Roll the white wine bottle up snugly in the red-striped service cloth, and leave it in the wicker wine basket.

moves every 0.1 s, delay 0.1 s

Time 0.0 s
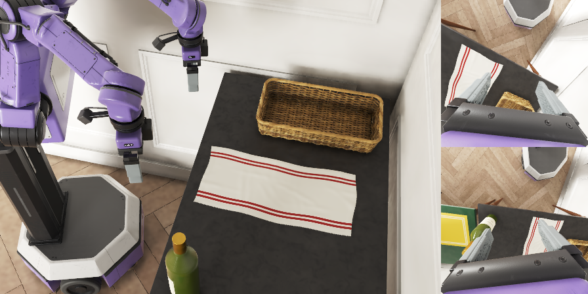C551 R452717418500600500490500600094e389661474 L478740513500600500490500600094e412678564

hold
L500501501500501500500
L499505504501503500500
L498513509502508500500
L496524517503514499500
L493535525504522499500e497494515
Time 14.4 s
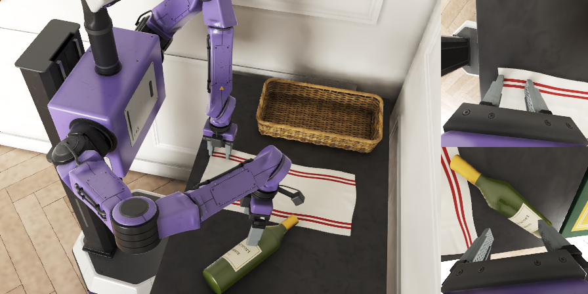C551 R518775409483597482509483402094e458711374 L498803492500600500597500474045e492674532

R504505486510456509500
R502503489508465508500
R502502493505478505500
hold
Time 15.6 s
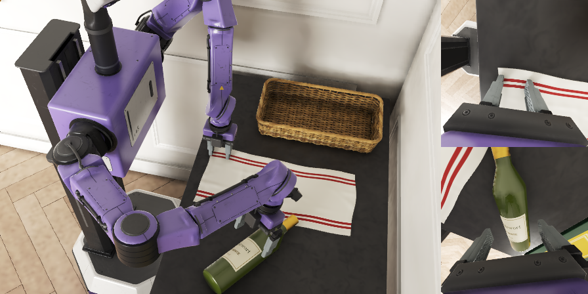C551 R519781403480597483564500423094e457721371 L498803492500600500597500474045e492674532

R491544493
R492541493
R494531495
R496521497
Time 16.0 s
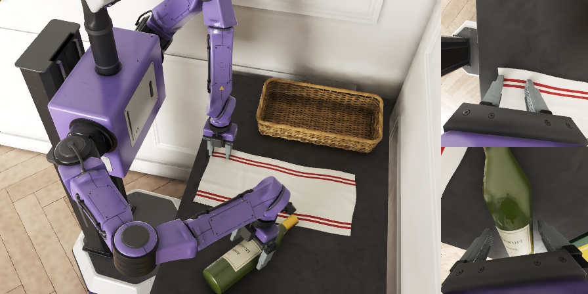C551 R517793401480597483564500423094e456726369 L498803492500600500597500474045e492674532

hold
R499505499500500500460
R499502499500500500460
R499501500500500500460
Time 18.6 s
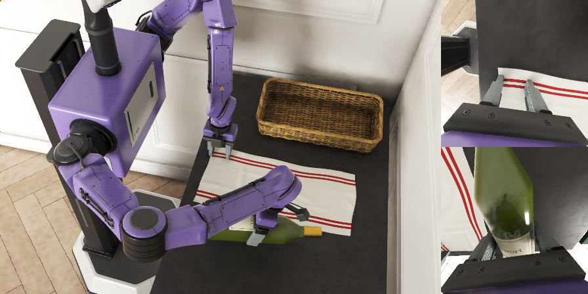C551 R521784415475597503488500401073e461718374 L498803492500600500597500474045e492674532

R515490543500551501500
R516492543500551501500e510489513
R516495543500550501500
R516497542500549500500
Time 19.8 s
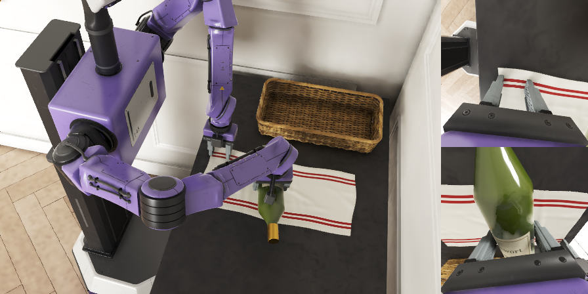C551 R534786450501597525400499505073e470709387 L498803492500600500597500474045e492674532

R505510515500515499500
R504510512500510500500
R502512508
R500514505
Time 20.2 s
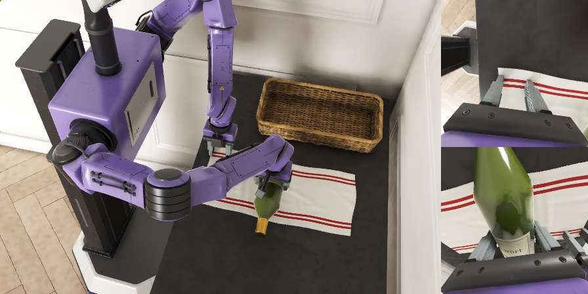C551 R536790456506597524403500524073e473708391 L498803492500600500597500474045e492674532

R499513501
R499509500
R499505500
R499502500
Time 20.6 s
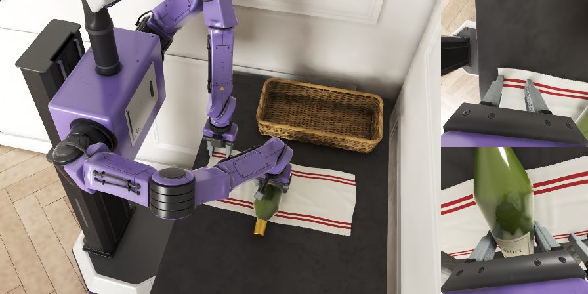C551 R537795457506597524404500526073e474709393 L498803492500600500597500474045e492674532

R499500500
hold
R499498500
hold
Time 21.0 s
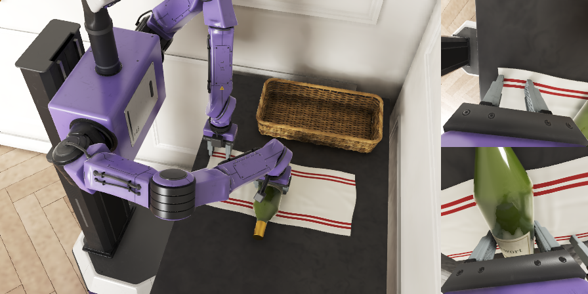C551 R536796457506597525403500526073e474710393 L498803492500600500597500474045e492674532

hold
R500501500500500500521
hold
R499502500
hold
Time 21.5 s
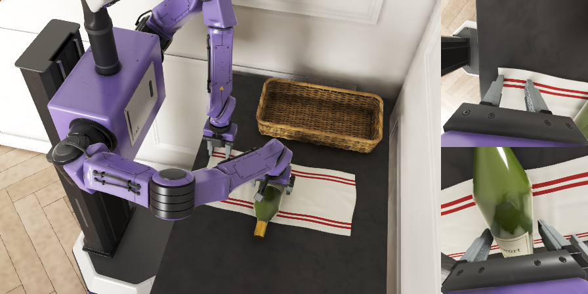C551 R537796457507597525403500526094e474710393 L498803492500600500597500474045e492674532

R499496499499500500500
R499487497498500501500
R496473494496500501500
R491460491494500502500e489475498
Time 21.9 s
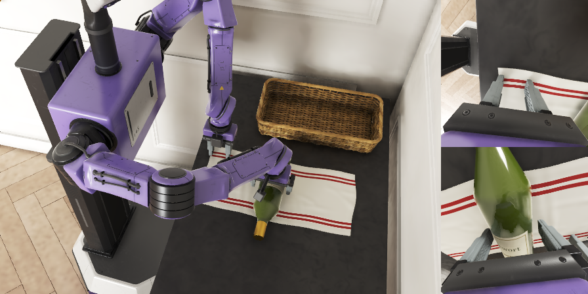C551 R536795456506597524403500526094e474709393 L498803492500600500597500474045e492674532

R479458488491500502500e484469496
R464465488490500503500
R451479488489500503492
R442491489489500504500
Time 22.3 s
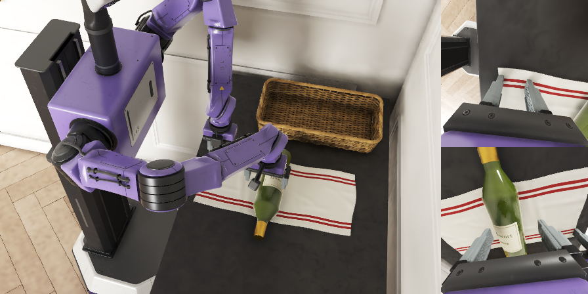C551 R530783453505599516404500526094e470701392 L498803492500600500597500474045e493674532

R438501490489500504486e477475493
R436508492490500503500e480479494
R437515495492500503492e484484496
R440523499494500502500e490488500
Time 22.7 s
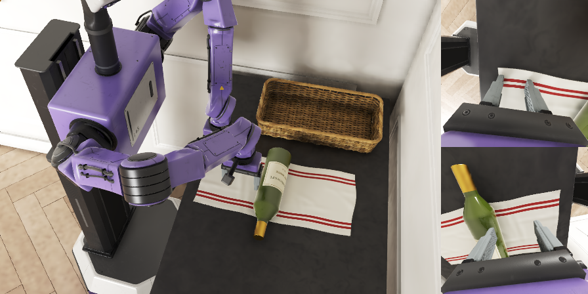C551 R511783450502600505404501526070e463692389 L498803492500600500597500474045e493674532

R448527503496500502474e497494503
R459527505
R472521505
R484514504
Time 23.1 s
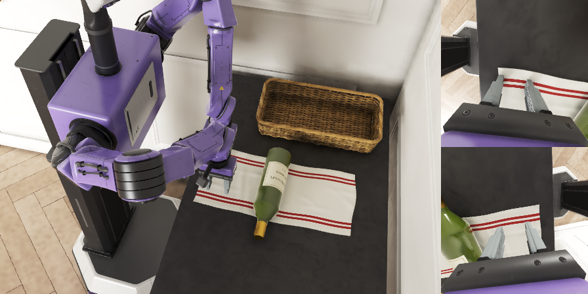C551 R496790451501600500404500527044e461689389 L498803492500600500597500474045e492674532

hold
hold
hold
hold
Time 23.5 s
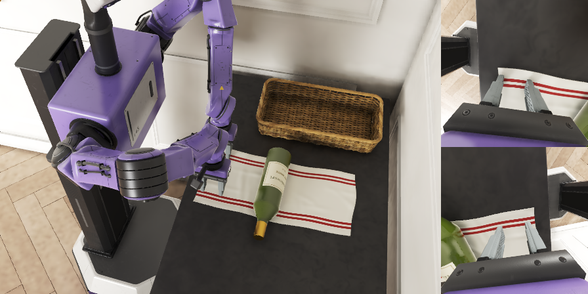C551 R493793451500600500404500527044e462690390 L498803492500600500597500474045e492674532

R495508501 L500501500
R490517503500499500500 L500502500
R486525504
R487528504e514510508
R491524503e512510506
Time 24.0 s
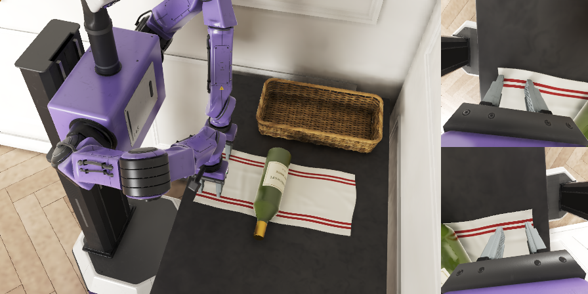C551 R491797452500600500403500526044e463690392 L498803492500600500597500474045e492674532

R495517501 L501502500
R499509500
R501504499500500500486 L502502500500500500490
R503502499 L504502499500500500490
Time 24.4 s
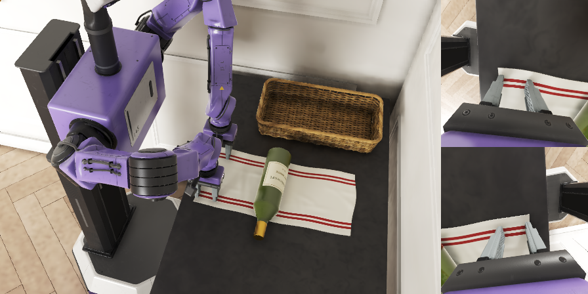C551 R489803453500600500403500526043e466693393 L498803492500600500597500474045e493674532

R504502499500500500490 L505502499500500500490
R505502498500500500490 L506502498500500500490
R506502498500500500490 L506502499500500499490
R506502498500500500490 L506502499500500499490
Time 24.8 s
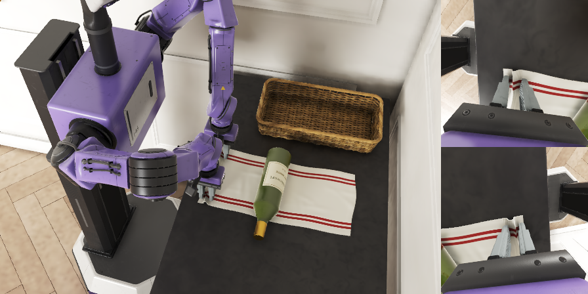C551 R489803452500600500403500526020e466693393 L499803492500600500597500474025e493675533

R505502498500500500494 L505502499500500499490
R505501499500500500495 L504502499500500500493
R504498499 L504499499500500500493
R504491499 L504492499
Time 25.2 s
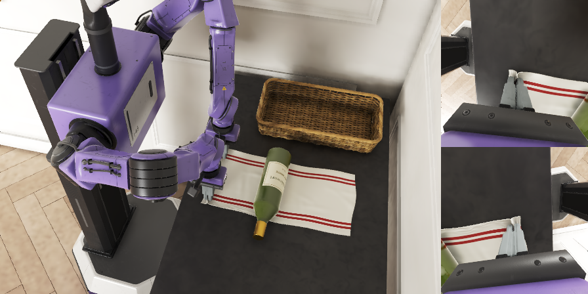C551 R491803452500600500403500525003e467694393 L501803492500600500597500474005e494675533

R506481498 L507482499
R512466496e484488491 L514467497
R519454494e480486489 L521455494500500500495
R527447493e480487489 L529448492
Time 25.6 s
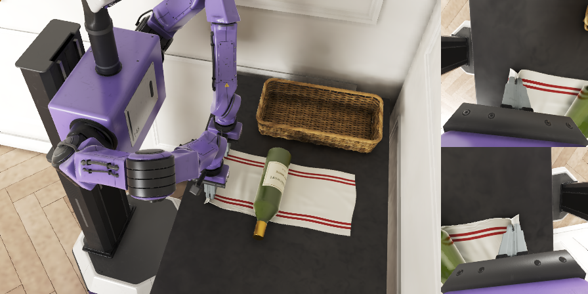C551 R493797451500600500403500525003e463691391 L503797491500600500597500474003e493673540

R531447491e483488492 L533447491
R530454492e488491495 L531453492
R525464493e492493498 L526463493
R516477496e496496500 L517477495
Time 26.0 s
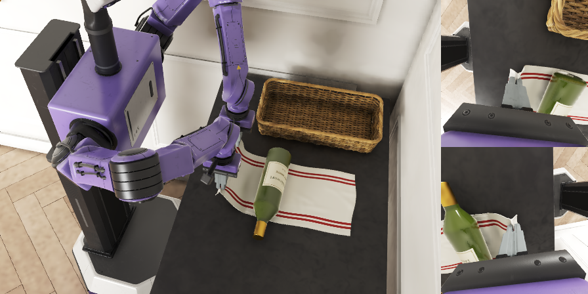C551 R502781449500600500403500525003e458687388 L513782489500600500597500474003e492672549

Re498498501 L509488497
R503495499
hold
hold
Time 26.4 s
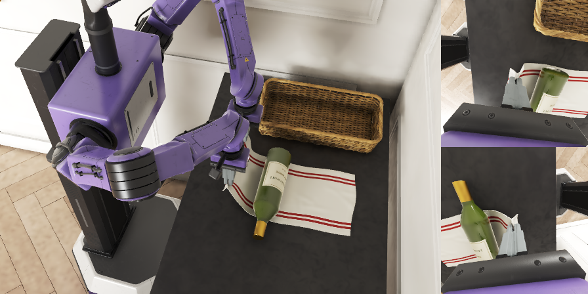C551 R505777448500600500403500525003e458687389 L516777488500600500596500474003e492672550

hold
B501500500
B510500500
B525500500
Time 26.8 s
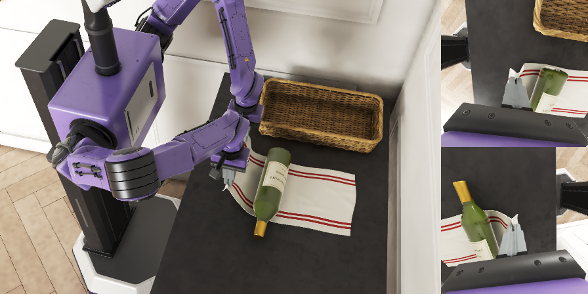C551 R505777448500600500403500525003e457687389 L516777488500600500597500474003e492672550

B540500500
B547500500
B545500501
R500500500 B534500501
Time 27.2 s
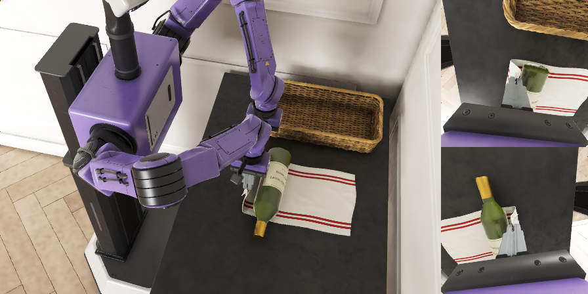C551 R524778443499600500403499525003e475687384 L534778482499600500597501474003e509672545

B517500500
hold
hold
hold
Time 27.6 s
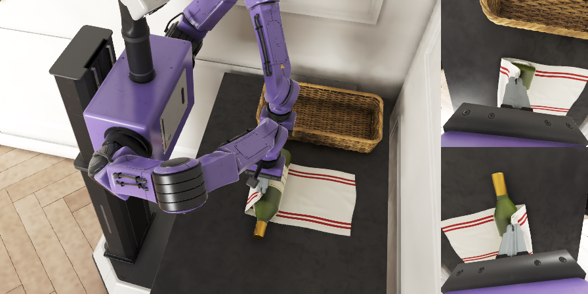C551 R527777442500600500403500525003e480687382 L538777482500600500597500474003e514672544

hold
hold
hold
hold
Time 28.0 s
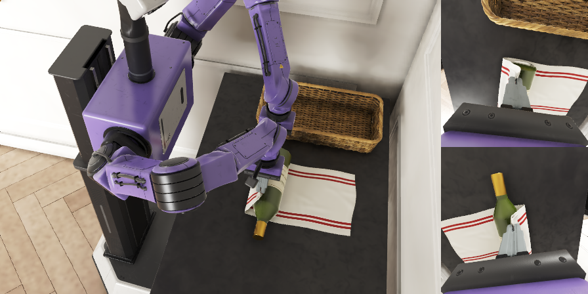C551 R527777442500600500403500525003e479687383 L538777481500600500597500474003e513672544

R506499498 L506499498
R516500496 L516500496
R528504493 L528503493
R536509491 L536508491
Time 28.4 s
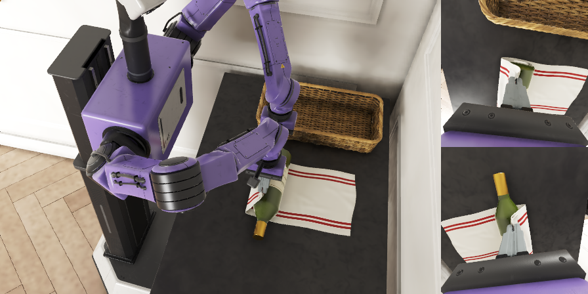C551 R529777441500600500403500526003e480687383 L540777481500600500597500474003e514672544

R539517490 L539517490
R536524490500500499500e521521506 L536524491
R528527492e519521504 L528527493
R520526494500500499520e515519503 L520526495500500499520
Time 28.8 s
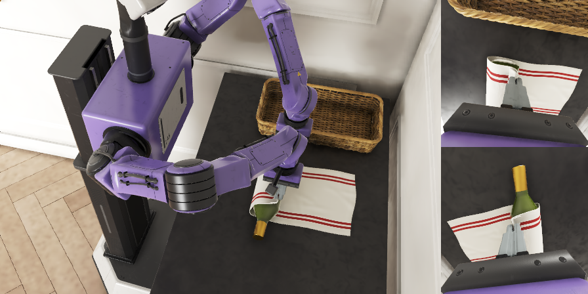C551 R541782439499600500403499526003e485692385 L551782478499600500597501474003e520678540

R513518496e510513502 L513518496
R509509497e506508502 L510508497
R506494498e501500501 L506494498
R501482501500500499508e495492500 L501482499499500499508
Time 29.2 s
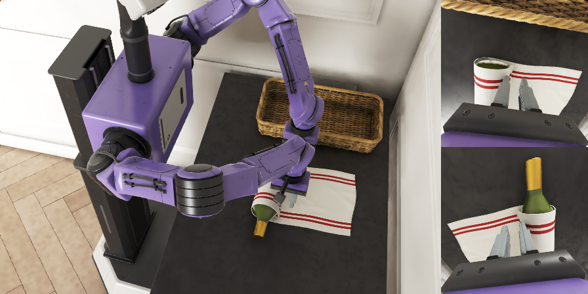C551 R545787437500600500403500526023e489696386 L556787477500600500597500474023e524682536

R489473508499500498500e489483500 L487474501499500498500
R475472518499501497510e484477501 L470471502499500497510
R461479525498500495500e482474503 L454479504499500495500
R451489529498500494500e483474506 L444489506499500494500
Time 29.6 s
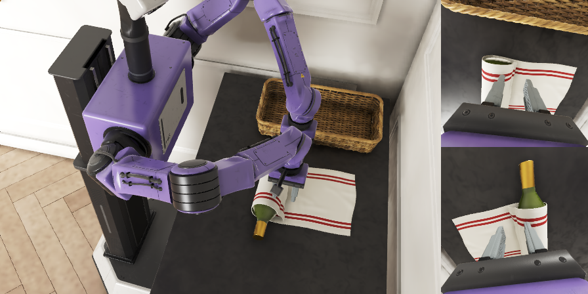C551 R542780440502600500403502526041e487693386 L552780477502600499597498474041e521678539

R445500528498500495500e484476507 L440500509499500494500
R444507524499500495500e485478507 L440507512499500495500
R450510518e488483507 L448510513499500497500
R459509513500500497500e491487506 L459509512499500498500
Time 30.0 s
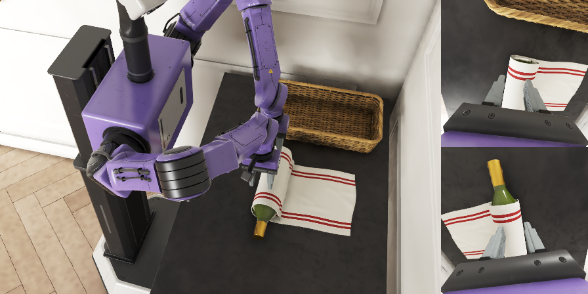C551 R526780448508600498404509526041e482685388 L534780479509600498596491474041e510669539

R473506507 L474506508
hold
L495502501
L499501500500500500500
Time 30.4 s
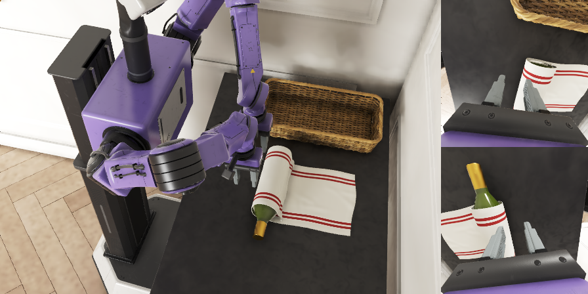C551 R517782451511599497404511526041e479682389 L525782482510599497596489474041e504666538

hold
hold
hold
R501506501 L501506500
R502513501 L502513499
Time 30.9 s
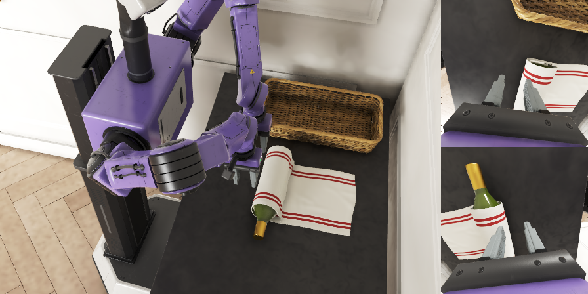C551 R517782451510599498404511526041e479682389 L525782482510599497596489474041e504666538

R504521500499500501500 L504521499
R507523498 L507523498
R513516496 L513516496
R521505494500500500500 L521504494
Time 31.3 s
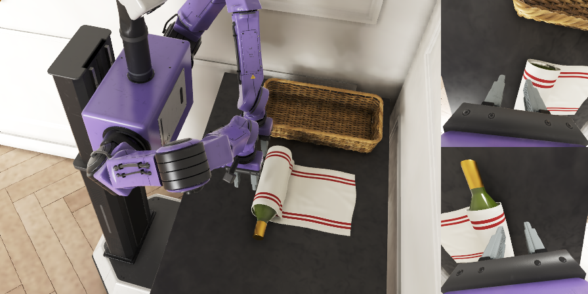C551 R518787451510599497404510526041e482683391 L526787481510599497596489474041e506667534

R532495491e505510494 L532495491
R540491489e506512493 L540491489
R547492487e509515494 L547492488
R549495486e511515497 L549495487
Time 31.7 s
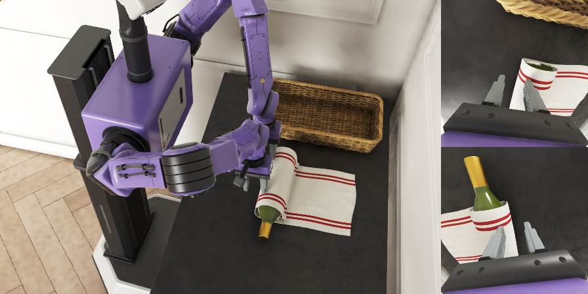C551 R526787449510599497404510526040e484686390 L534787479510599497596489474040e510670534

R550498486e513517500 L550498486
R549501486e515518502 L550500486
R550501486e515518504 L550500486
R550500486e516519505 L551500487
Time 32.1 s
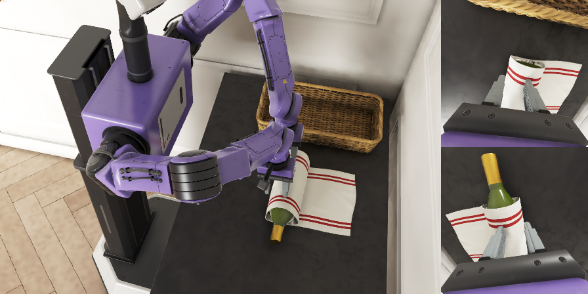C551 R541785444510599497404510526041e488691390 L549785475510599497596489474041e517675534

R551499486 L551499487
R550497486 L550497487
R549496486 L549497486
R548499487 L547499486
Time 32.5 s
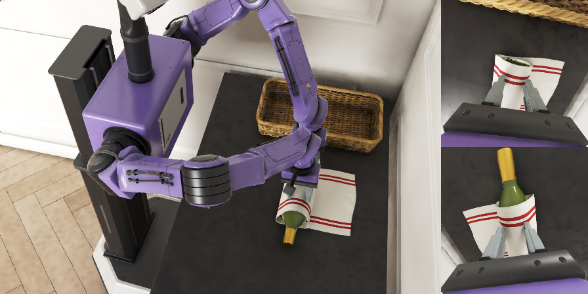C551 R556785440509600497404509526041e493697392 L565785471510599497596490474041e524683532

R542501488 L542501488
R534504490 L534504490e514523491
R522505494 L522505494
hold
